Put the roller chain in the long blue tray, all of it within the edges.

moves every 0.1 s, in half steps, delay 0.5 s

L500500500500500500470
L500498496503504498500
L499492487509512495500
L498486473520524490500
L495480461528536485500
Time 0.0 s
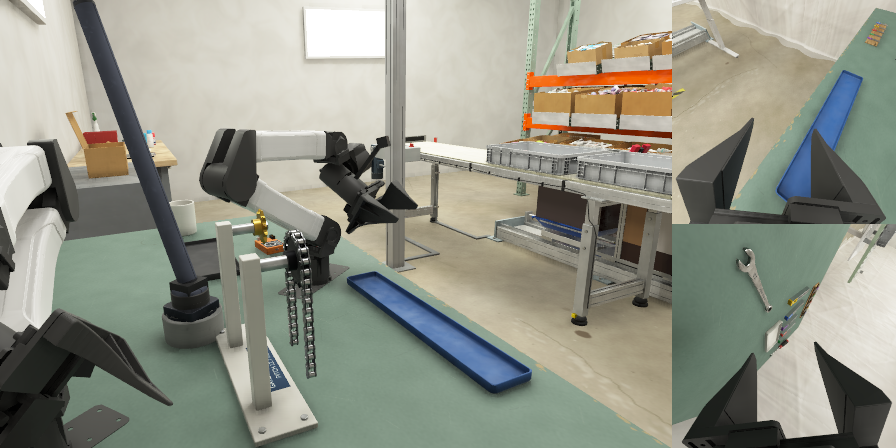C516 R459569330584547472554439558075 L534558481571555455438516423075

L489474451538548477500
L485472444543556474500
L480470440543562471500
L478470436543564471500
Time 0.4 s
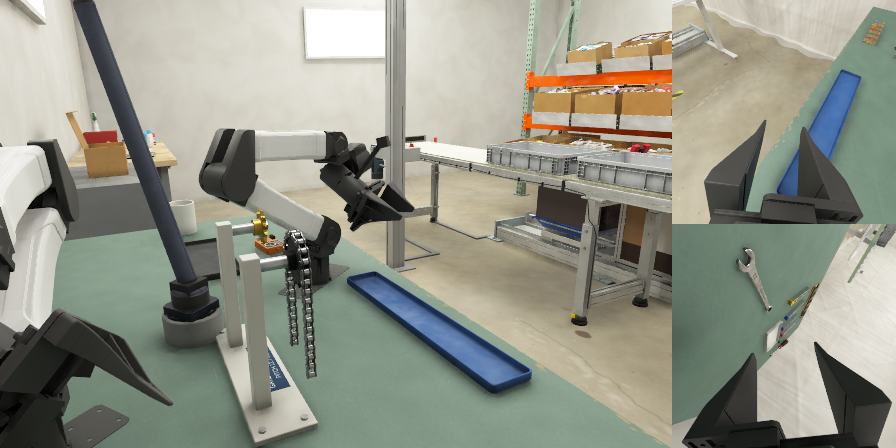C516 R459569330584547472554439558075 L534558479569555453434519427045

L475470436542566470500
L470468436540566466500
L469468437537566465500
L467468438536568464500
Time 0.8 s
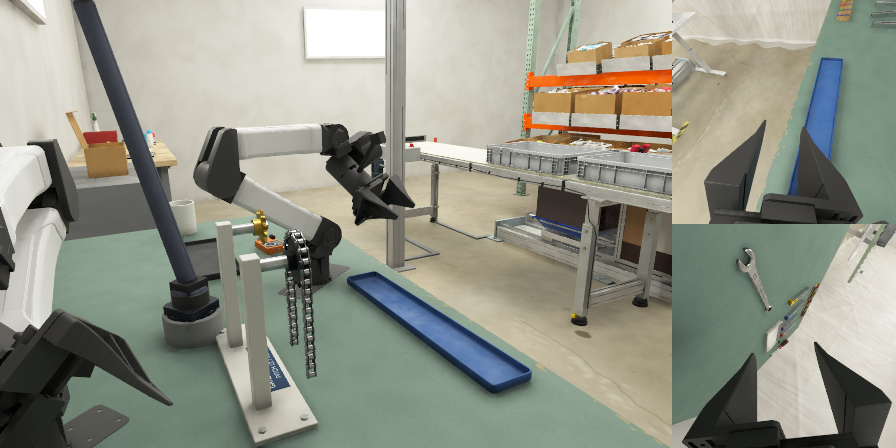C516 R459569330584547472554439558075 L531554470560558445420541456045

L466468436535568465500
L463468436534568463500
L461468437533568461500
L460468435532568460500
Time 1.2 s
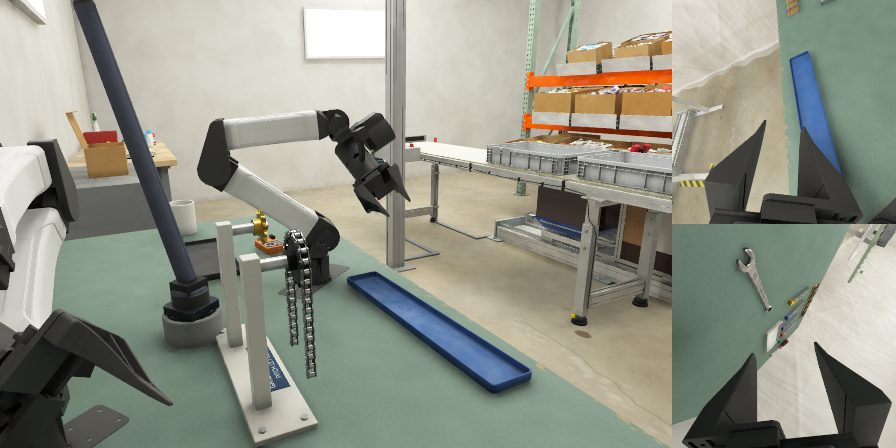C516 R459569330584547472554439558075 L526549458548561437420560498045

L460468435529568459500
L460470435528566457500
L459470433525566457500
L458474432525566457500
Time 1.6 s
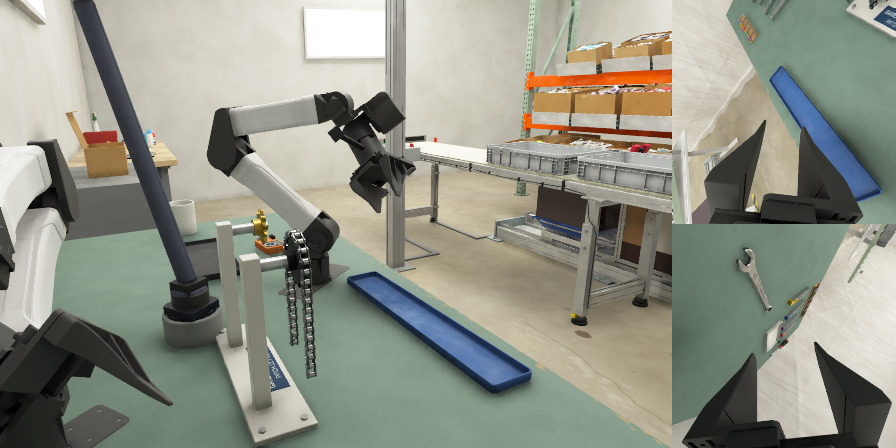C516 R459569330584547472554439558075 L520545448534566433440570539045

L455474429525566457500
L450474430526564454500
L449476428525562452500
L446478427525562452500
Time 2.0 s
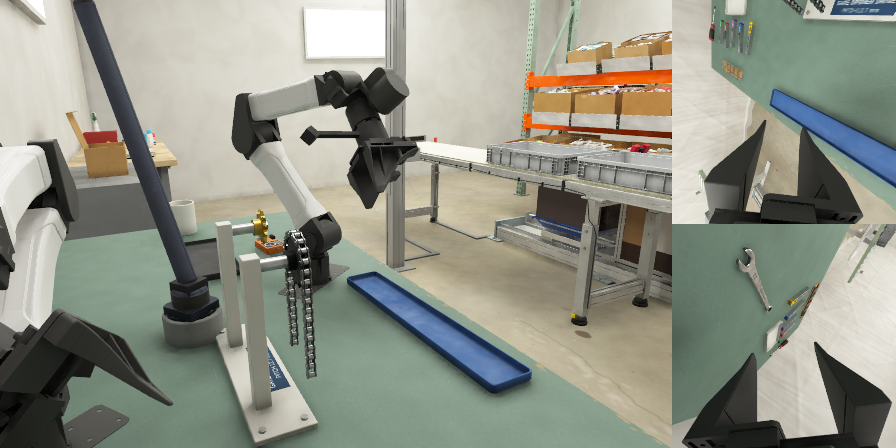C516 R459569330584547472554439558075 L513540437524571434478571567045

L444482427524562450500
L441482426523560449500
L438484425522560447500
L438484425522558447500
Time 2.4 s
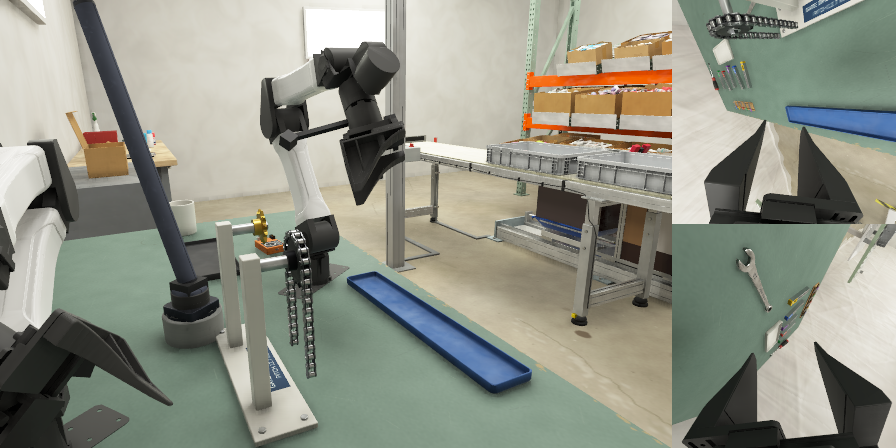C516 R459569330584547472554439558075 L505536424519574436523560577045

L440488429520554448500
L445490437518548452500
L455494450514538461500
L468496463512528469500
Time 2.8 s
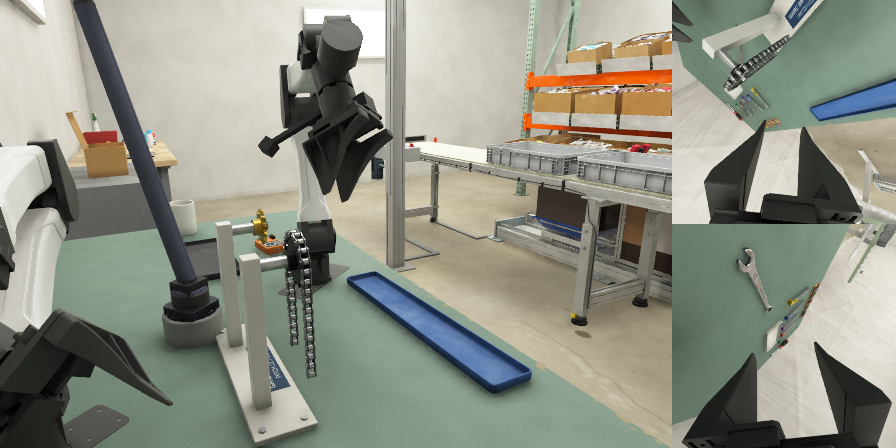C516 R459569330584547472554439558075 L496533411519577439564537567045

L481498476508518479500
L489498486506512487500
hold
hold
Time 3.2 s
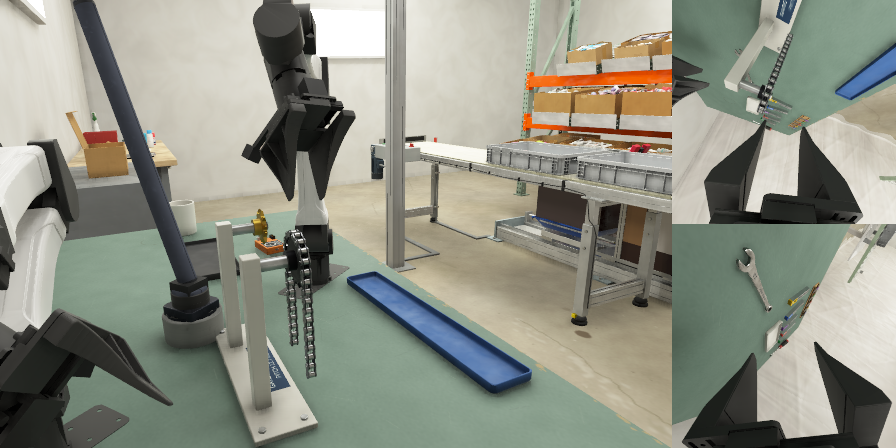C516 R459569330584547472554439558075 L487531400524577440587511548045

hold
L500504496
L500518484499502498500
L498532471496502498500
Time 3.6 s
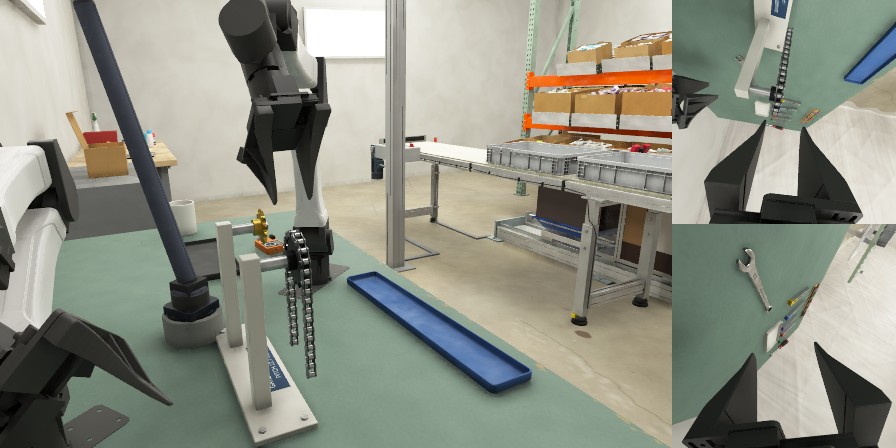C516 R459569330584547472554439558075 L484530397525577441591502541045

L502552457493500500500
L510560454491500501500
L512554458
L514540468
L511524479
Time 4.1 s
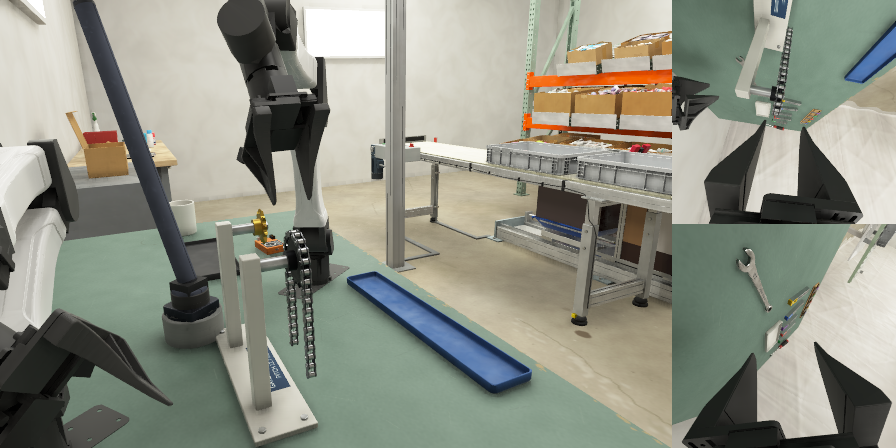C516 R459569330584547472554439558075 L484531396525576440591502540045

L506518487
hold
hold
L503512498
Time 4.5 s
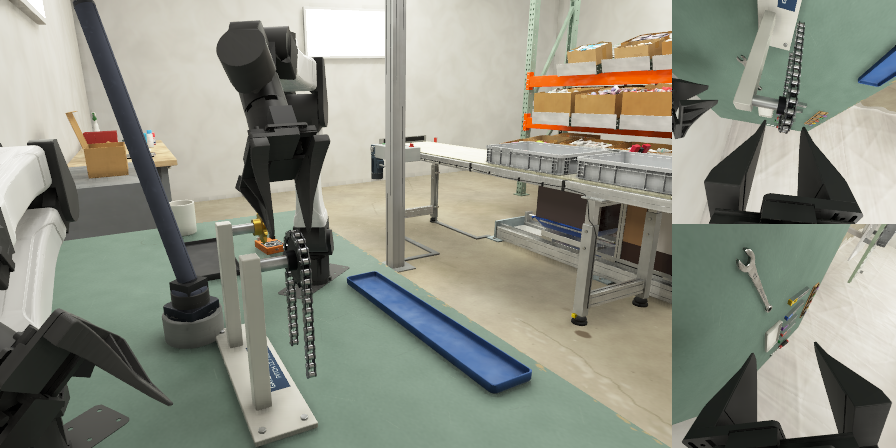C516 R458569330584547472554439558075 L485541389525574437591504540045

hold
L502512496502500499464
L502510496
hold
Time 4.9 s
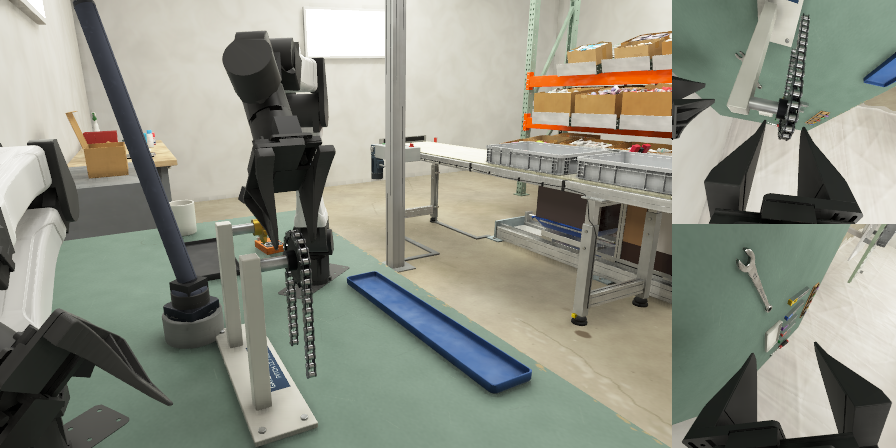C516 R459569330584547472554439558075 L486542387525573436591504541045

hold
L501508497500500500497
hold
hold
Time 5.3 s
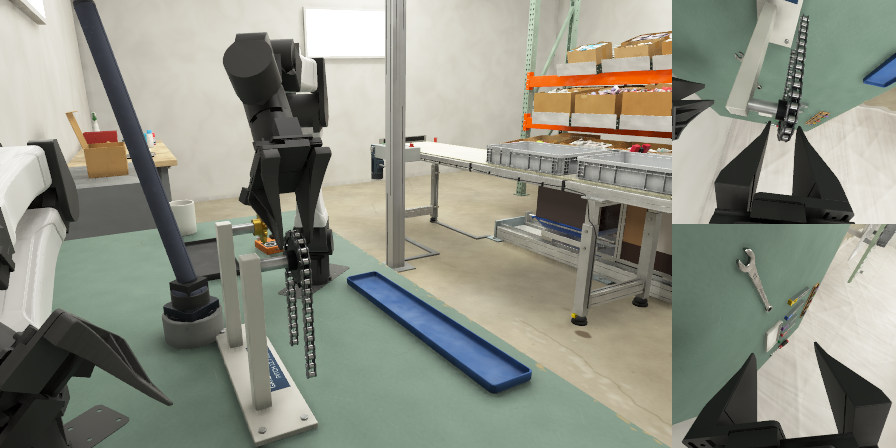C516 R459569330584547472554439558075 L486542387525573436591504541011

L503502498
L505492497496500498500
L503474498492502498500
L503452498488502496500
L505420497481502493500
L507384496473502491500
L507350493466504490500
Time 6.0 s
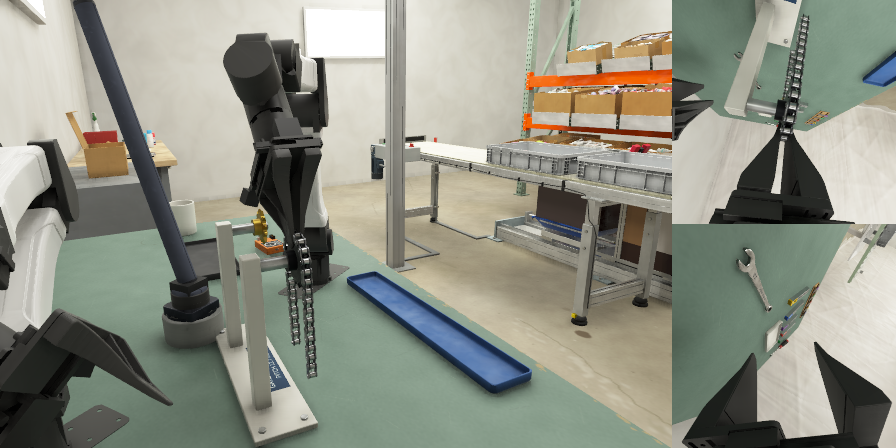C516 R459569330584547472554439558075 L486542387525573436591503540008

L507330493460506489500
L508326498460506489500
L507334503462506488500
L512356512468506489500
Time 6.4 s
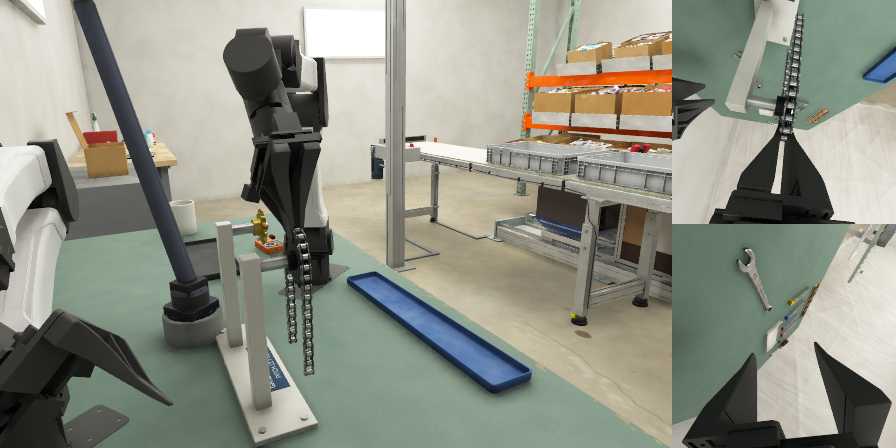C516 R459569330584547472554439558075 L486537387525571434592502538008

L517382520473506491500
L525412534
L533440546
L546470561496500498500
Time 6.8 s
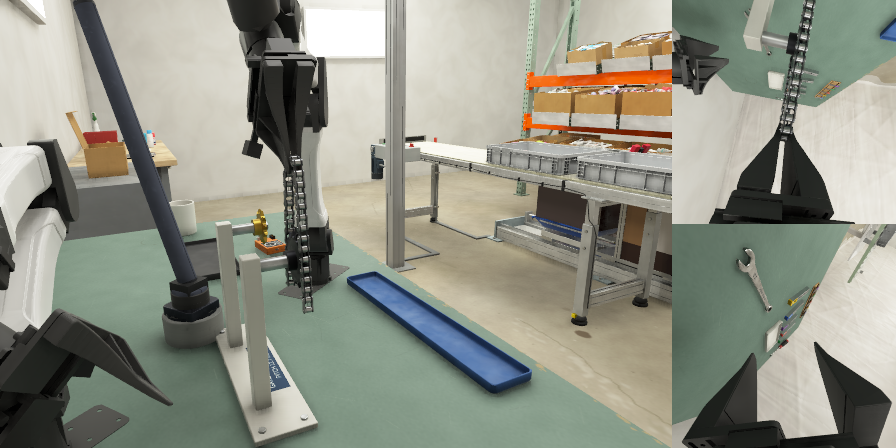C516 R459569330584547472554439558075 L487512387526556421594504534008

L555496579502500499500
L566522600507498500500
L570542612511498503500
L572556611512496504500
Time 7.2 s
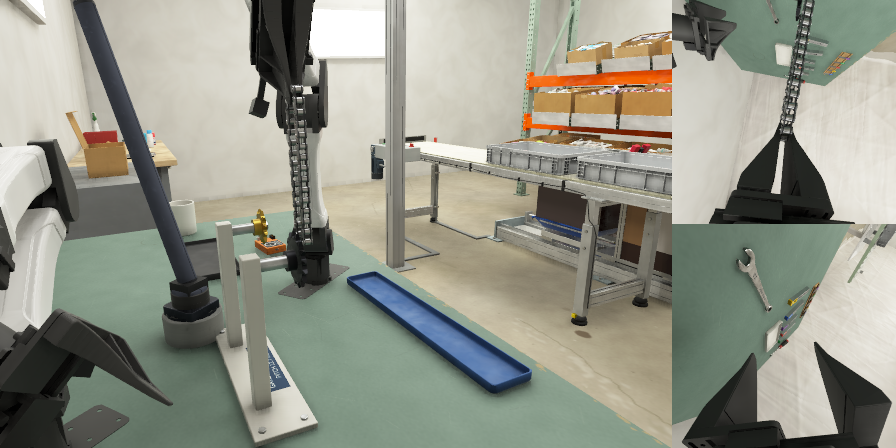C516 R459569330584547472554439558075 L490497392525548416595504531008

L567562602512496504500
L564566594512494504500
L563568593512494504500
L563568593511492503500
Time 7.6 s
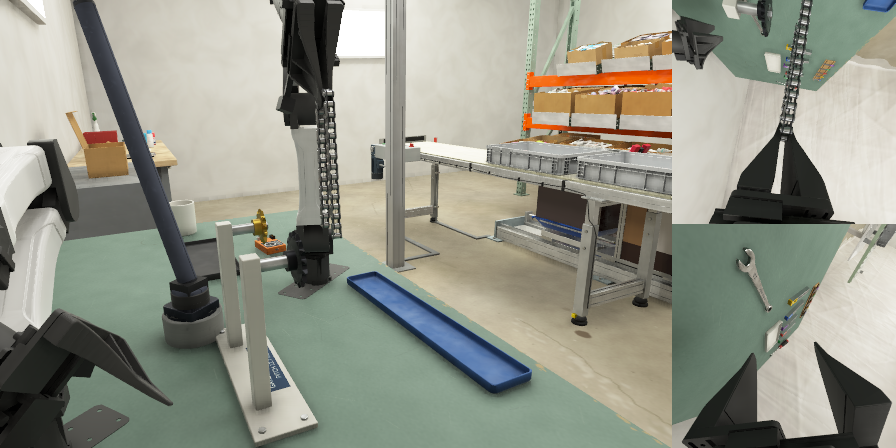C516 R459569330584547472554439558075 L500503407525555420595502532008

L563570595510492501500
L562568594508492502500
L561566589507492500500
L558558580507494500500
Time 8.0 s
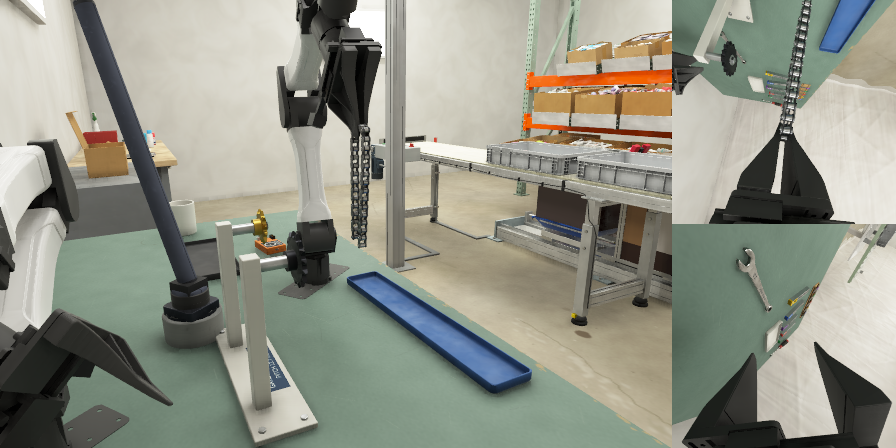C516 R459569330584547472554439558075 L512516424525565429594502535008

L551550572506494499500
L543538558504496500500
L534530547502496499500
L521518531502498499500
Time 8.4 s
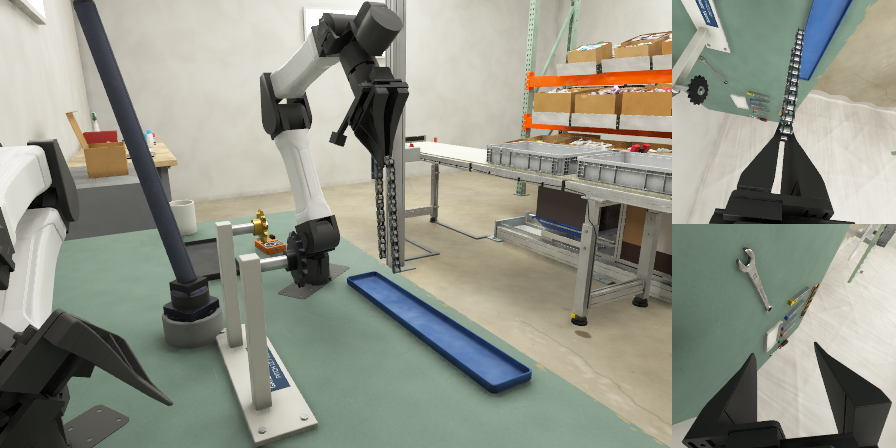C516 R459569330584547472554439558075 L522530441527573437591501540008

L514510519
L508502509
hold
hold
